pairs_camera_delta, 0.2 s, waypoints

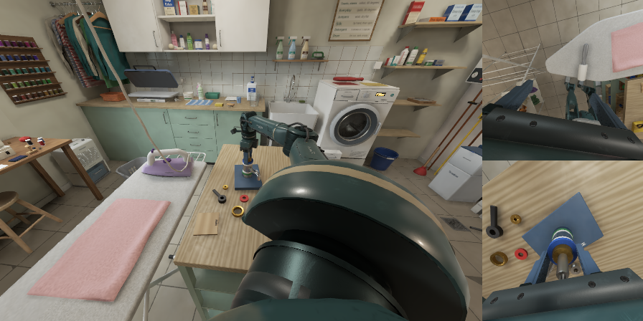R 35 -7 815, 0 83 55, 34 -52 78, 51. L -515 196 -49, 0 84 55, 53 -47 71, 110. Base. Head -58 33. Camera 564, 0 -84 -55

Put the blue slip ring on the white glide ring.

R: position x=+0 y=+4 z=+3 grip=-8 | L: position x=+0 y=+0 z=+0 | base forward=+0 left=+0 turn_left=+0.0
